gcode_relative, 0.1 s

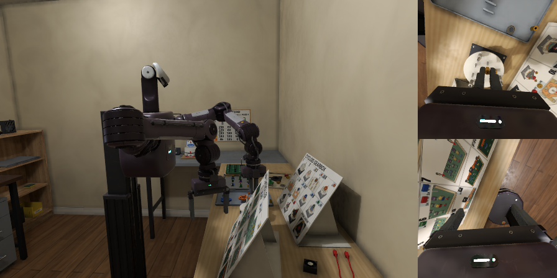R 334 -281 164, 0 0 -100, -92 -40 0, 110. L 506 50 118, 0 0 -100, 97 25 0, 11. Base. Camera 430 -1085 545, -11 98 -15, 99 11 -3

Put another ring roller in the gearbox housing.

T2 G91 G1 X0.2 Y0.1 Z-3.6 A0.0 B0.0 C0.0 S0.0
